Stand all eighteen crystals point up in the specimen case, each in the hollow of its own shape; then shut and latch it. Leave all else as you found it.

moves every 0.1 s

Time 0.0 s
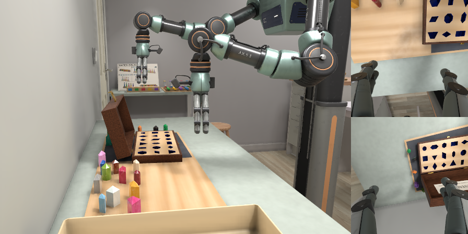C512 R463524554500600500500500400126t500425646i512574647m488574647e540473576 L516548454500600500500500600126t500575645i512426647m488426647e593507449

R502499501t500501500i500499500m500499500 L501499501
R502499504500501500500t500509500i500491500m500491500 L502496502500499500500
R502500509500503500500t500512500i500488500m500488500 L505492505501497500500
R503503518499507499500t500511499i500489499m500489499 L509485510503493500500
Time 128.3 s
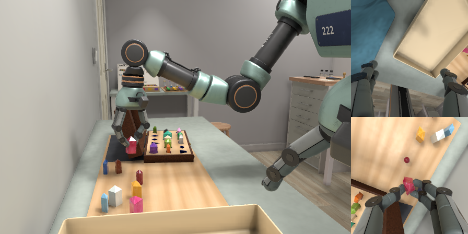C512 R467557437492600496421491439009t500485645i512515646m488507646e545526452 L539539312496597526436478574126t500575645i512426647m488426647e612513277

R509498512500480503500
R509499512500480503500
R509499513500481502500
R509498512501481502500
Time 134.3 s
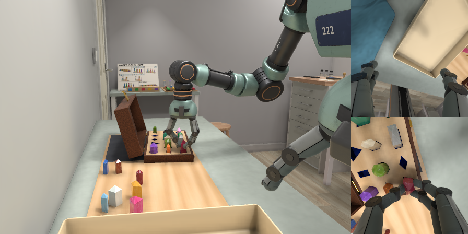C512 R504571473501600502599499486009t500485645i512514646m488507646e578525498 L539539313496597526436478574126t500575645i512426647m488426647e612513277

R501504500
hold
hold
R501500500t500505498i500494498m500498499
Rt500502499i500498499m500499499
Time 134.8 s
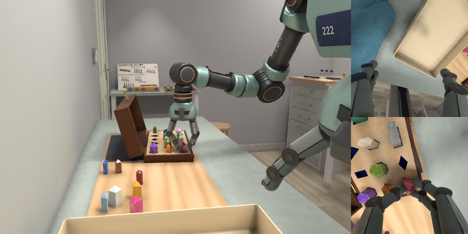C512 R504572473501600502599499486009t500485645i512514646m488507646e578525497 L539539312496597526436478574126t500575645i512426647m488426647e612513277

Rt500499500i500501500m500501500
R501497500t500498500i500502500m500502500
R500492500500501500500t500497500i500503500m500503500
R499486498t500496500i500504500m500504500
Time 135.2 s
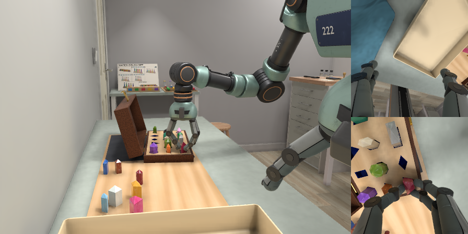C512 R504572473501600502599499486013t500482645i512516646m488509646e578525497 L539539312496597526436478574126t500575645i512426647m488426647e612513277

R496480494499501501500t500492500i500507500m500513500
R492477489499502501500t500495500i500505500m500512500
R485482480497504502500m500510500
R477489470496506504500
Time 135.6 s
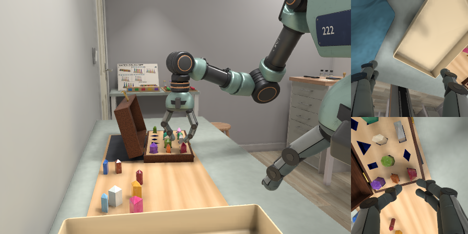C512 R500563467499600499598500482029t500476645i512523646m488521646e572526494 L539539313496597526436478574126t500575645i512426647m488426647e612513277

R472495462495507504500i500501500
R469497456494508504500
R468498452495508503500
R469499452496509502500
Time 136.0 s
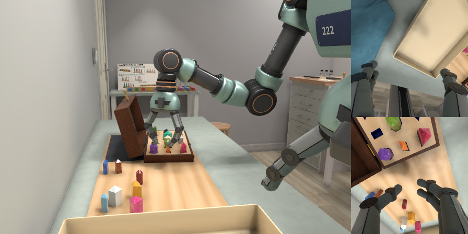C512 R489562452494600493596503472030t500476645i512523646m488523646e563533471 L539539312496597526436478574126t500575645i512426647m488426647e612513277

R471499450497509500500
R474499451498508497500
R475499449499508495500
R476499447501508493500
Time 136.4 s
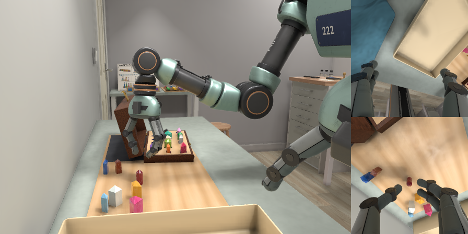C512 R475562428497599490591498459030t500476645i512523646m488523646e551530447 L539539312496597526436478574126t500575645i512426647m488426647e612513277

R477499447502507492500
R479499448502507492500
R482503456501507492500
R486508465501505494500
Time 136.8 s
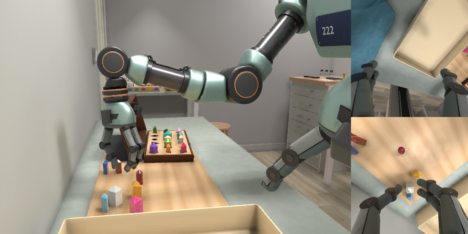C512 R466562408507599492586490451030t500476645i512523646m488523646e537516431 L539539312496597526436478574126t500575645i512426647m488426647e612513277

R492511479501503497500
R496510489500502498500
R499506497
hold
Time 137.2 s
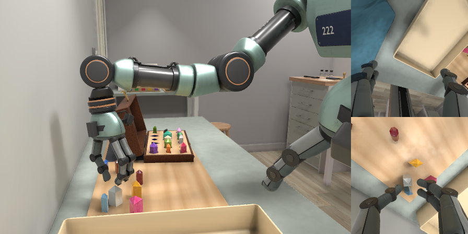C512 R463566399513599493583486447030t500476645i512523646m488523646e532510428 L539539312496597526436478574126t500575645i512426647m488426647e612512277

hold
hold
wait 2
R501499502
hold
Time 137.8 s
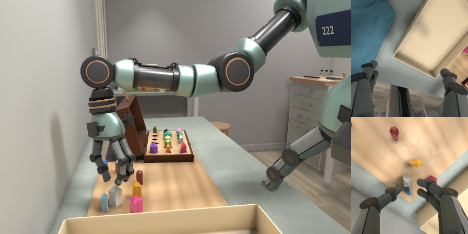C512 R463567400512599493583486447030t500476645i512523646m488523646e532510428 L539539312496597526436478574126t500575645i512426647m488426647e612512277

R502499502
hold
hold
R501503501
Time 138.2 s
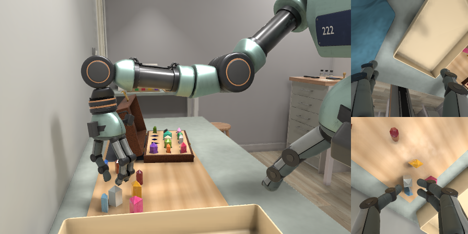C512 R463567400512599493583486447030t500476645i512523646m488523646e532511428 L539539312496597526436478574126t500575645i512426647m488426647e612512276

R501508501
R501515501500499501500
R501519501
R502517501
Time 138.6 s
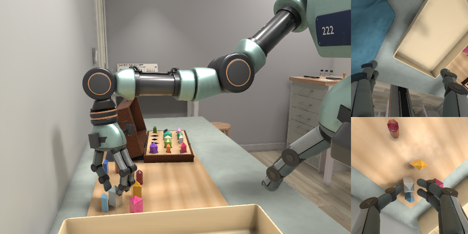C512 R463573400512599493584486448030t500476645i512523646m488523646e532511428 L539539312496597526436478574126t500575645i512426647m488426647e612512277

R501510501
R501505501
hold
R501499501
hold
Rt500504500i500496500m500497500
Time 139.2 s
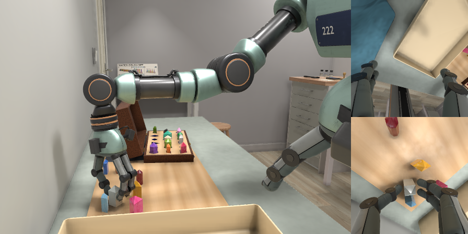C512 R463576400512599493584486448030t500476645i512523646m488523646e532511428 L539539312496597526436478574126t500575645i512426647m488426647e612512277

Rm500496500
Rt500505500i500496500
Rt500504500i500496500m500496500
Rt500504500i500496500m500496500
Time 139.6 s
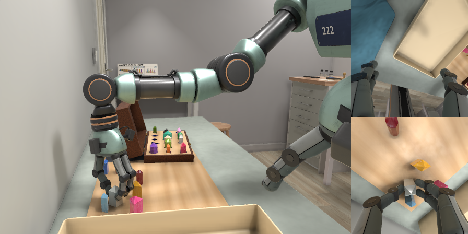C512 R463576400512599493584486448021t500481645i512519646m488519646e532511428 L539539312496597526436478574126t500575645i512426647m488426647e612512277

Rt500502500i500496500m500496500
Ri500499500m500499500
Rt500505498i500497499m500497499
Rt500509497i500494498m500495498
Rt500510496i500493497m500494497
R501498501i500492498m500493498
R501492501t500510497
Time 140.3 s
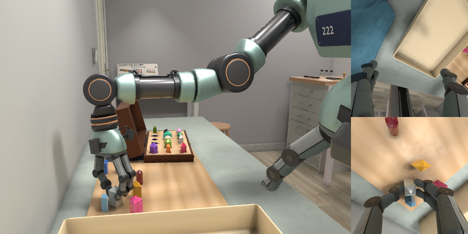C512 R463576400512599493584486448018t500483645i512517646m488518646e532511428 L539539312496597526436478574126t500575645i512426647m488426647e612512277

R501485501
R501474502i500492497
R502465504499501500500
R502464509499502501500
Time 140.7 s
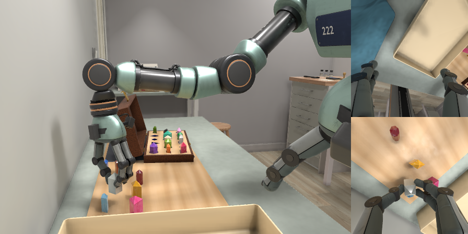C512 R463568400511599493584486447018t500483646i512517647m488518646e533512428 L539539312496597526436478574126t500575645i512426647m488426647e612512276

R504471516499504502500
R506481528498507504500
R508490539497510506500
R512495549496512507500
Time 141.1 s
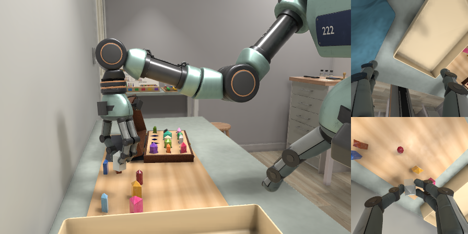C512 R465558411504599489579490439018t500483646i512517646m488518646e538519435 L539539312496597526436477574126t500575645i512426647m488426647e612512277

R515497555495513507500
R517498555496513505500
R519498555497513503500
R519499554499512500500
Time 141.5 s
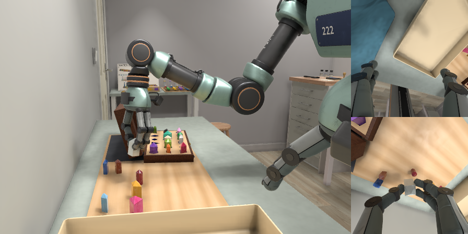C512 R472557433493598483567492426018t500483646i512517646m488518646e548528456 L539539312496597526436478574126t500575645i512426647m488426647e612512276

R519499556500512498500
R515498556500512496500
R512499556501511495500
R509499558501510495500
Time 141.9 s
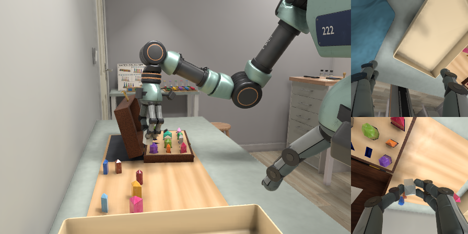C512 R478557457495599485552490415018t500483646i512517646m488518646e554526481 L539539312496597526436478574126t500575645i512426647m488426647e612513277

R506500556501509495500
R505500558501509495500
R505500556501509496500
R506500556501510497500
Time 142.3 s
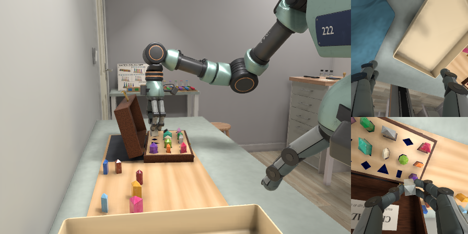C512 R480557481500599486540487409018t500483646i512517646m488518646e557516501 L539539313496597526436478574126t500575645i512426647m488426647e612513277

R507500557501510497500
R508499556501510498500
R508499556501510498500
R509499556500511499500
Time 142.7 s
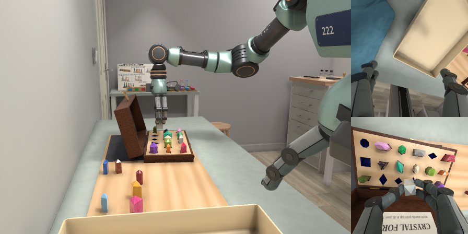C512 R483557506502599487525487404018t500483646i512517646m488518646e562503515 L539539313496597526436478574126t500575645i512426647m488426647e612513277

R510499555500511499500
R511501551500510499500
R510505543500508500500
R507512533500506500500
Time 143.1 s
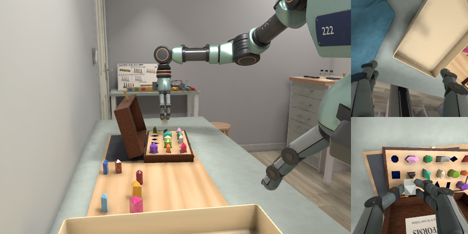C512 R487558527501599486510486402018t500483646i512517646m488518646e565494521 L539539313496597526436478574126t500575645i512426647m488426647e612513277

R505517522500505500500
R503518511
R502513504
R502507500501500500500
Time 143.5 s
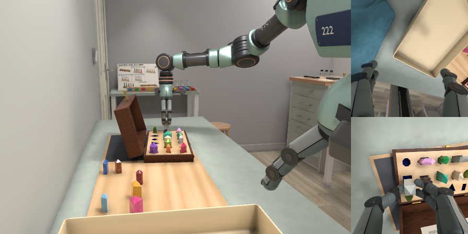C512 R488565534501599486506486401018t500483646i512517646m488518646e563497520 L539539313496597525436478574126t500575645i512426647m488426647e612513277

hold
hold
R501498500
R501499500
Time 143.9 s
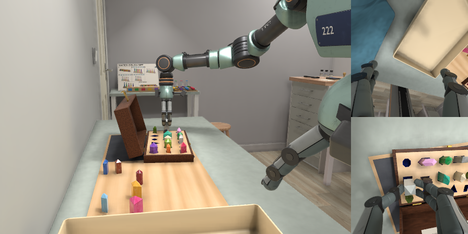C512 R488566534501599486506486401018t500483646i512517646m488518646e563497519 L539539313496597526436478574126t500575645i512426647m488426647e612513277

R502502499501500501500
R502506499503501502500
R502508499
R502508499
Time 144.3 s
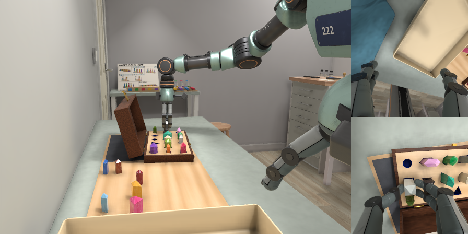C512 R489569534499599489505489401018t500483646i512517646m488518646e565498519 L539539313496597526436478574126t500575645i512426647m488426647e612513277

R501508499
R501508499
hold
R501500500
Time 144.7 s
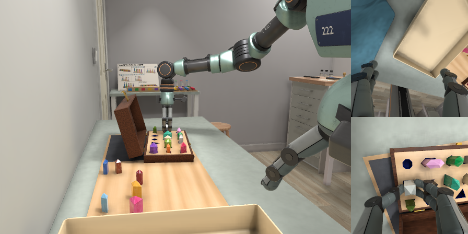C512 R489572534499599489505489401018t500483646i512517646m488518646e564500518 L539539313496597526436478574126t500575645i512426647m488426647e612513277

hold
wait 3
R501498499
R501498498
hold
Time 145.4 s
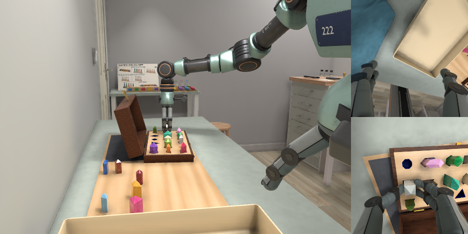C512 R489572533499599489505489401018t500483646i512517646m488518646e564500518 L539539313496597526436478574126t500575645i512426647m488426647e612513277

R501498499
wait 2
R501499499t500505498i500497499m500497499
R501500499t500500499i500499500m500499500
R501499500t500498500i500501500m500502500
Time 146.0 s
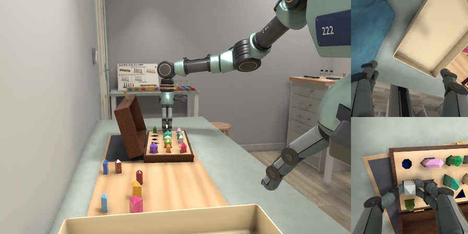C512 R489573533499599489505489401020t500481646i512518647m488518646e564500518 L539539313496597526436478574126t500575645i512426647m488426647e612513277

R501497500t500498500i500503500m500503500
R501492500t500497500i500504500m500504500
R501486499t500497500i500504500m500504500
R501479497t500496500m500502500
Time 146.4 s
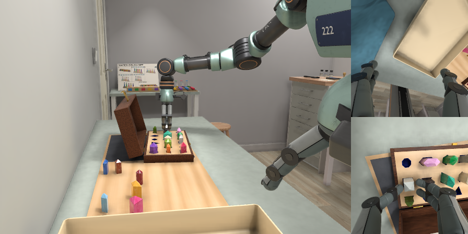C512 R488569533499599489505489401027t500478646i512522647m488522647e565498519 L539539313496597526436478574126t500575645i512426647m488426647e612513277

R500476493500501500500
R498480485500503500500t500499500
R496488475500504499500
R493494462500506499500
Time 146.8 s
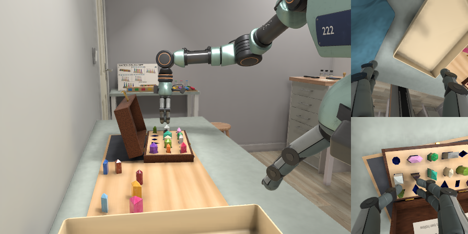C512 R487562527499599489502489401029t500476646i512523647m488522647e566495521 L539539313496597525436478574126t500575645i512426647m488426647e612513277

R491497452501509499500
R491499446501510499500
R492499445501509499500
R493498442500509499500
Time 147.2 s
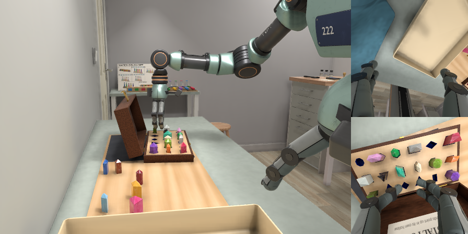C512 R483562506499600491488491401029t500476646i512523647m488522647e563506513 L539539313496597525436478574126t500575645i512426647m488426647e612513277

R495498443500509500500
R496499443501509500500
R497499444501509500500
R496498444500509500500
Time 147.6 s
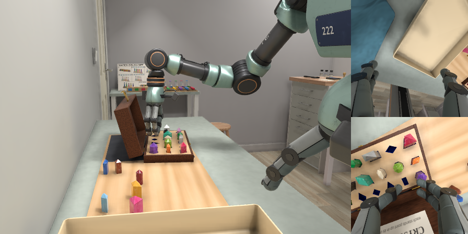C512 R481562482499600492475492403029t500476646i512523647m488522647e559518498 L539539313496597525436478574126t500575645i512426647m488426647e612513277

R494499443500509500500
R491500444500510500500
R487500445500511500500
R484500447500512500500
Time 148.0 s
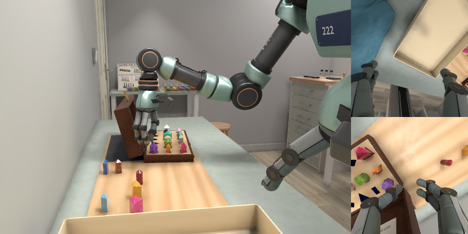C512 R475562455497600493459492409029t500476646i512523647m488522647e553527475 L539539312496597526436478574126t500575645i512426647m488426647e612513277

R483500447501512500500
R483500446501513499500
R484499445501513498500
R485499446502513498500
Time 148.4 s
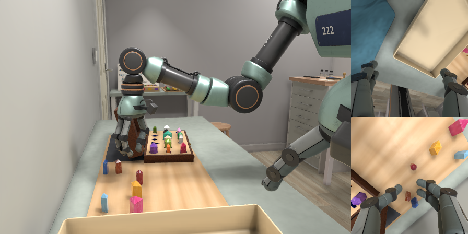C512 R468562431499600495442495419029t500476646i512523647m488522647e545526450 L539539312496597526436478574126t500575645i512426647m488426647e612513277

R486500447502513498500
R486500446501513499500
R487499446501513499500
R490499449502512499500
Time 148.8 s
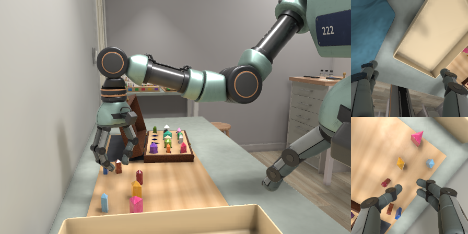C512 R462562408501600498428499431029t500476646i512523647m488522647e538518432 L539539312496597526436478574126t500575645i512426647m488426647e612513277

R492500453502511500500
R495504462501508501500
R498508475500505501500
R500511486500503501500
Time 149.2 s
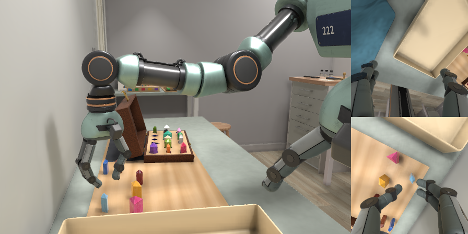C512 R460565393500600500421500439029t500476646i512523647m488522647e534510422 L539539312496597526436478574126t500575645i512426647m488426647e612512277

R500511495500502501500
R501507500
hold
hold
hold
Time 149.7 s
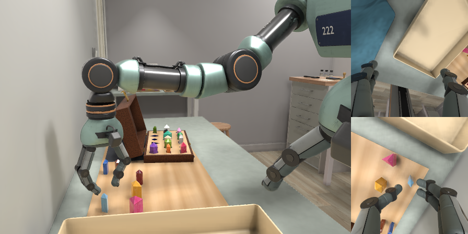C512 R460567393500600500420500440029t500476646i512523647m488522647e534509421 L539539312496597526436477574126t500575645i512426647m488426647e612513277

R501499501
Rt500505500i500496500m500496500
R501502501i500495500m500495500
R500507502500499500500t500502500i500498500m500498500
R500513502t500504498i500497499m500497499
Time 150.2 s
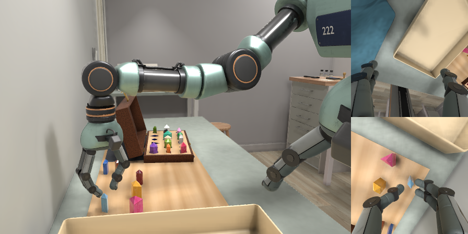C512 R459570393500600500420500440022t500480646i512519647m488519646e534509422 L539539312496597526436478574126t500575645i512426647m488426647e612512277

R501516502t500501500i500499500m500499500
R501514502499500500500t500504499i500497499m500497499
R501509501t500506498i500495499m500495499
R501504501t500509497i500493498m500494498
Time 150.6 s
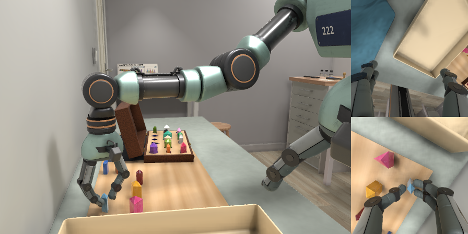C512 R459575393500600500420500440012t500486644i512515646m488515645e533509422 L539539312496597526436478574126t500575645i512426647m488426647e612512277

Rt500497501i500501501m500501501
hold
Rt500493502
Rt500498501
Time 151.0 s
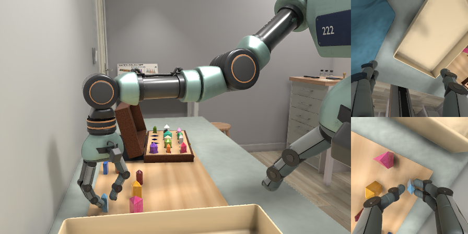C512 R459576393500600500420500440018t500482646i512517647m488517647e533509422 L539539312496597526436478574126t500575645i512426647m488426647e612512277

hold
R501499502
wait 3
Rt500505500i500495500m500495500
hold
